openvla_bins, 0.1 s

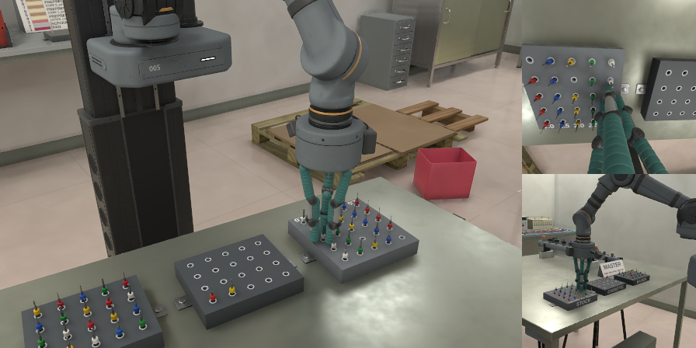R 104 98 770, 1 89 46, -29 45 -85, 15. Camera 484, -1 -89 -46

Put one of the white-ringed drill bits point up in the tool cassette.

128 128 128 128 128 128 0
